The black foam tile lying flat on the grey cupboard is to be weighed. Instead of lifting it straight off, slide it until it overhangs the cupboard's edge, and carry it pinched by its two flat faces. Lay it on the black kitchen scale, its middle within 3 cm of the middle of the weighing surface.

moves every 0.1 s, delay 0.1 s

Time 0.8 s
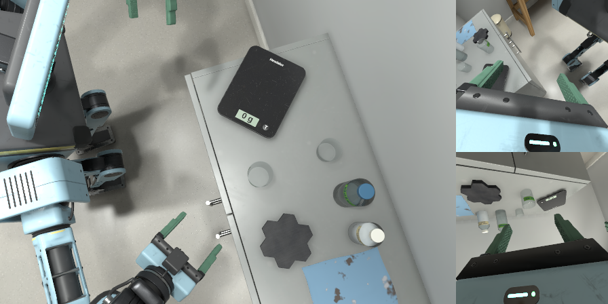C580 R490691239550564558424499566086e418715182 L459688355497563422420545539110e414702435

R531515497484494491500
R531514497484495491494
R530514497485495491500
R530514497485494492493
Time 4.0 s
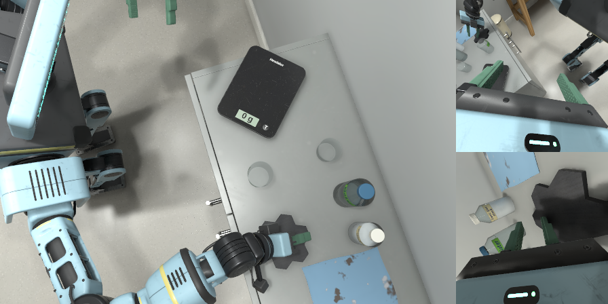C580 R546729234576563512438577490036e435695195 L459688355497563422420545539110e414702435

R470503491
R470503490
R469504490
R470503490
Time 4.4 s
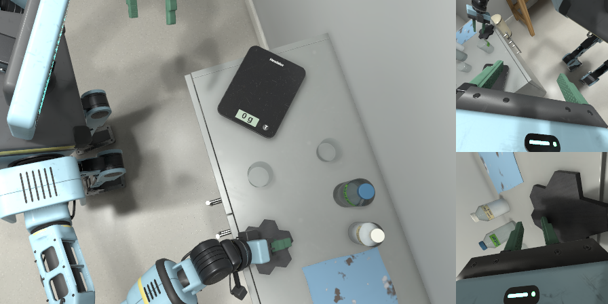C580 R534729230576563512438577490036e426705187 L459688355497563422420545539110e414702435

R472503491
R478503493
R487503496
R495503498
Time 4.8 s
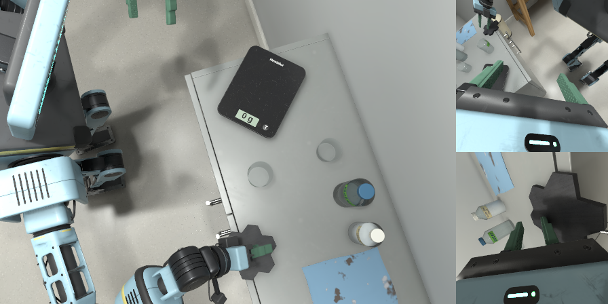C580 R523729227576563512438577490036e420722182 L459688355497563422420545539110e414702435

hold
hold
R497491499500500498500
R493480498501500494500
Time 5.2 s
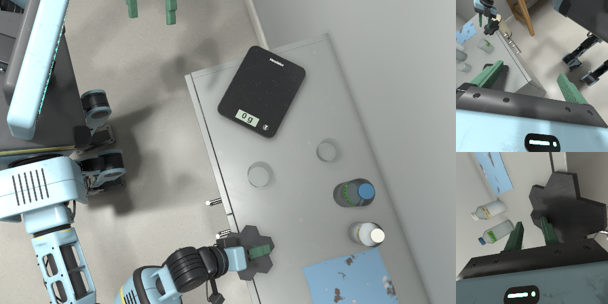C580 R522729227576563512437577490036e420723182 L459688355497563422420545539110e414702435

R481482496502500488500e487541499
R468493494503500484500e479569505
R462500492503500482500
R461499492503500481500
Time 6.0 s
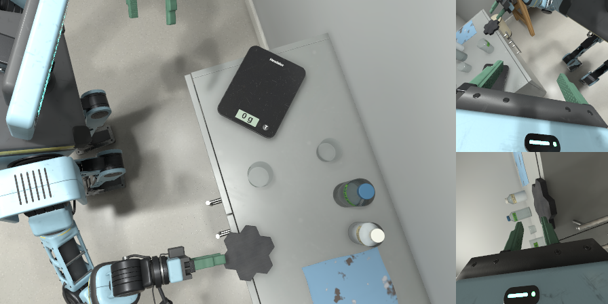C580 R497725221596521516479598497036e400770193 L459688355497563422420545539110e414702435

R492525499502500485500
R497523499501500489500
R499514499501500494500
hold
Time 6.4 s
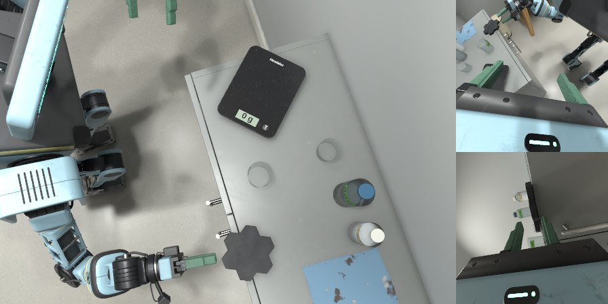C580 R494735221599501516499600500036e385787209 L459688355497563422420545539110e414702435

hold
R501500500500500500500
hold
R502500501
R510500502
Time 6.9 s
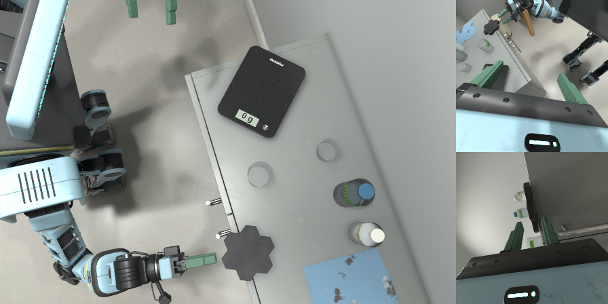C580 R494735221599500516500600500036e384788211 L459688355497563422420545539110e414702435

R519500503
R522500504
R520499504
R512499503
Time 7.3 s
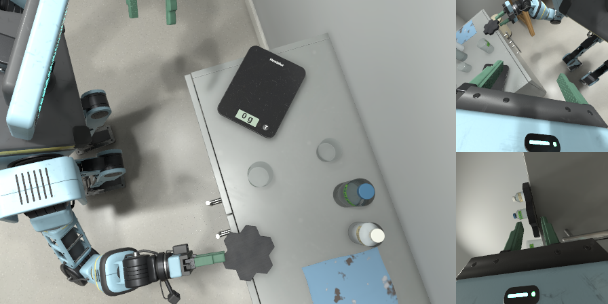C580 R501735222599500516500600500036e390788210 L460688355497563422420545539110e414702435

R504500501
hold
R499500500500500500471
hold
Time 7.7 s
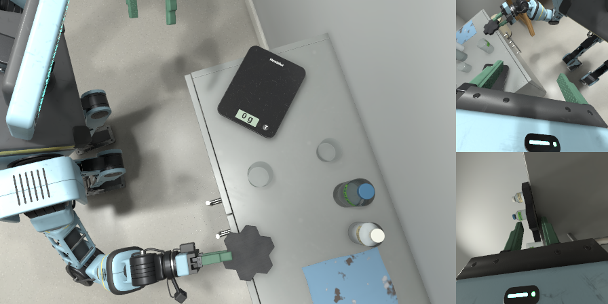C580 R504735223599500516500600500036e394788210 L459688355497563422420545539110e414702435

R500500500
hold
hold
hold
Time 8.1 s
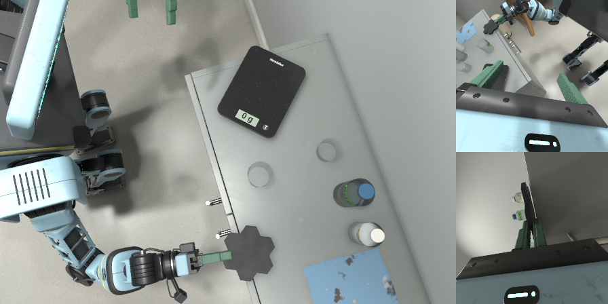C580 R504735223599500516500600500008e393788210 L459688355497563422420545539110e414702435

hold
R500500500500500500497
hold
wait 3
R501486502
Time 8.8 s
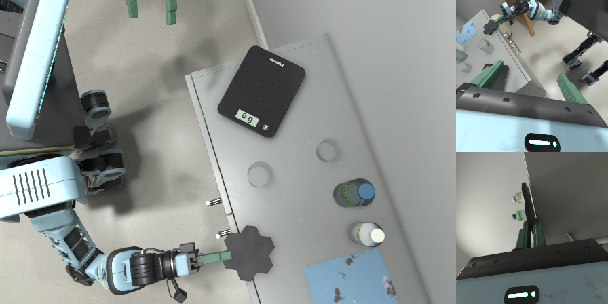C580 R504735223599500516500600500007e394788210 L459688355497563422420545539110e414702435

R503471505500498500500
R509463515499495501500
R515464524499493503500e542472479
R518464530499491504500
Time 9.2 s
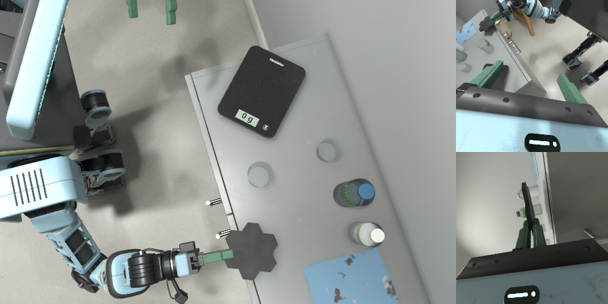C580 R506725226598501519499600500007e402782204 L459688355497563422420545539110e414702435

R519465533499490503500
R518467535499489503500
R517469539499489504500
R514474543498488504500
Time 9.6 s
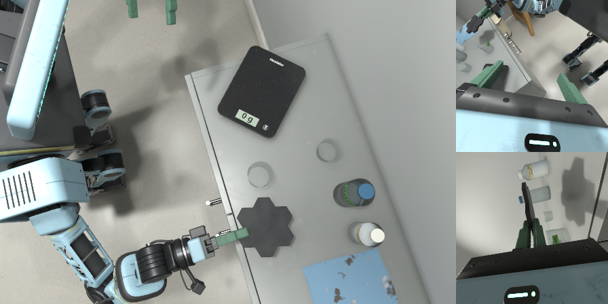C580 R514709240594506533494600497007e420765195 L459688355497563422420545539110e414702435

R512480546497487504500e524449489
R509486544497488504500e521457495
R506491540498489504500e523472505
R505494541498489504500e531492518
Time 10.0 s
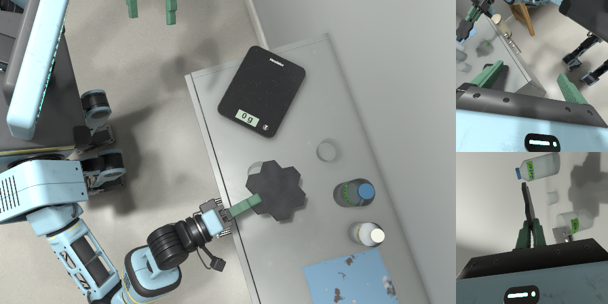C580 R519700258587514548488599492007e431744191 L459688355497563422420545539110e414702435

R504497548497488504500e539502529
R503499554496486504500e541502535
R502501555496486505500
R501502553496487505500
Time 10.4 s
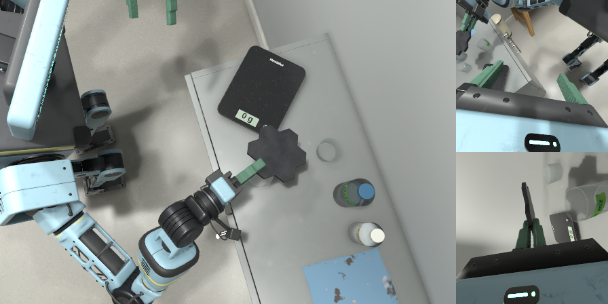C580 R521699278576522561484598485007e446742202 L460688355497563422420545539110e414702435

R501505552496488504500
R501508551497489504500
R501511549497491504500
R500515546497493503500
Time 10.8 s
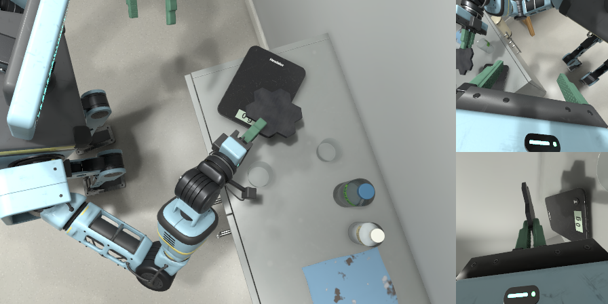C580 R522701301562531572481595476007e459741217 L459688355497563422420545539110e414702435

R501521543498495502500
R501526539499497502500
R501529536499499501500
R501528530499500501500
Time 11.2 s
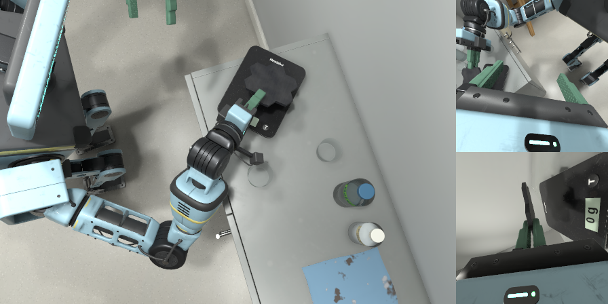C580 R522709320554536576479593471007e465743230 L459688355497563422420545539110e414702435

R501524518
R500517507
R500509502
hold
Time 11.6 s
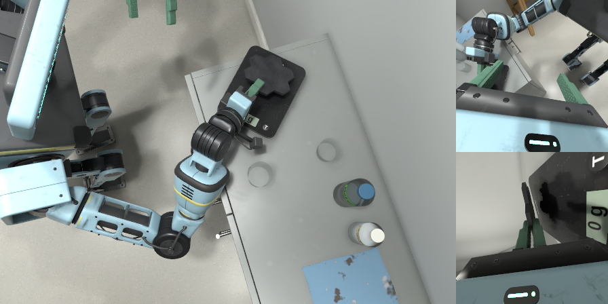C580 R523720329554537576478593470007e465748234 L459688355497563422420545539110e414702435

hold
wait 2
R500499499499500500540
R500500499499500500540
R500500500500500500540
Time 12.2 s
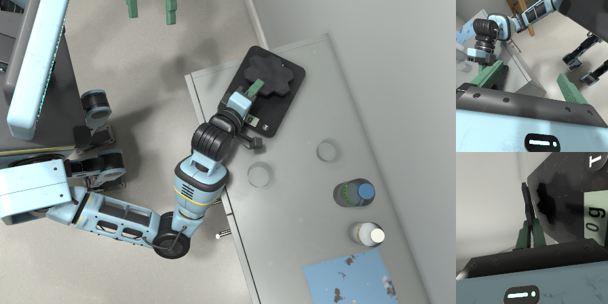C580 R523720329554537575478593470010e465748234 L459688355497563422420545539110e414702435

R500500500500500500540
R500500500500500500540
R500500500500500500527
hold
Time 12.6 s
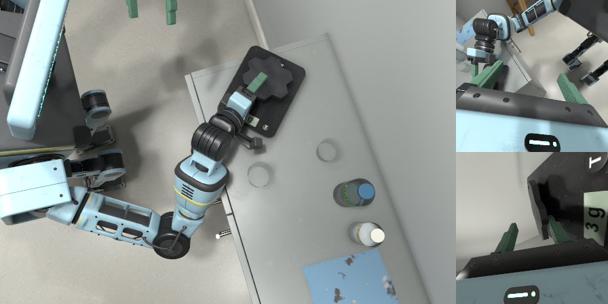C580 R523720329554538575478593469067e465748234 L459688355497563422420545539110e414702435

hold
R499500500
R496500495498500502500
R492501488495500504500
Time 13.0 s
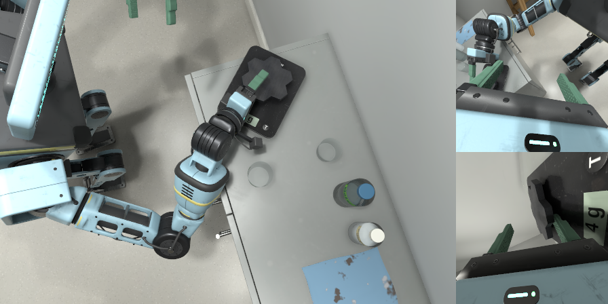C580 R522720329554538575478593469080e465748234 L459688355497563422420545539110e414702435

R489496484492500505503
R487490483491500506507
R489475484490500507500
R490460486490500508503
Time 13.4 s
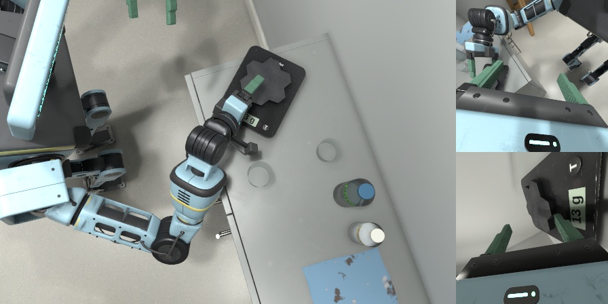C580 R518718323551549571472587460087e465743231 L459688355497563422420545539110e414702435

R491457488491499507500
R492464490492499505500
R496479494495500503500
hold
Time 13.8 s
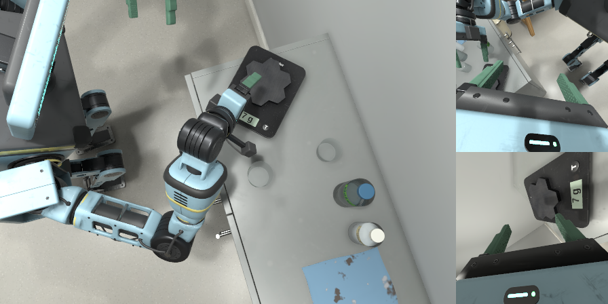C580 R514702317545562564464578449090e470726235 L459688355497563422420545539110e414702435

hold
R500500500
R500499500500500500500
hold
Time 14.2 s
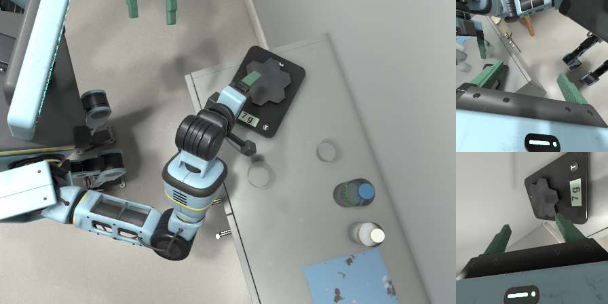C580 R514700317545564563463577448090e470724236 L459688355497563422420545539110e414702435

hold
hold
hold
hold
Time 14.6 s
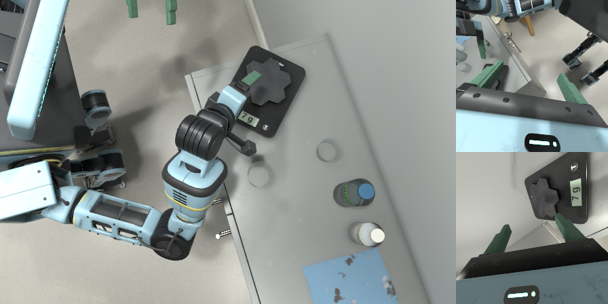C580 R514700316545564563463577448090e470724236 L459688355497563422420545539110e414702435

hold
hold
hold
hold
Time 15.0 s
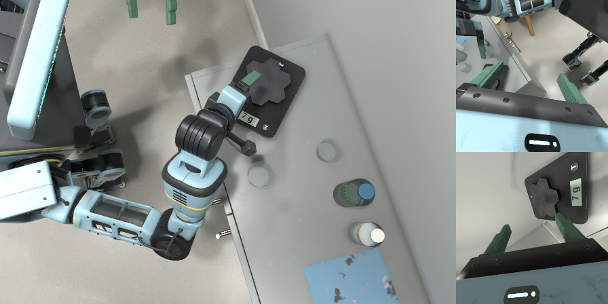C580 R514700317545564563463577448090e470724236 L459688355497563422420545539110e414702435

done
